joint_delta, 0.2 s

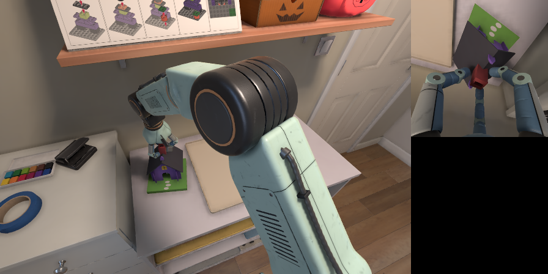R joints -20 29 85 -12 48 -49, 558 181 179, 20 -4 -98, 24 97 1, 42, tips 0 -28 146, 25 15 146, -25 15 146. Torso joints 258. Base. Camera 50 182 709, 67 -24 -70, -34 -94 0

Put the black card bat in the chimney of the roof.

R500495496501509498493t500503501i497498501m503498501 B500500500
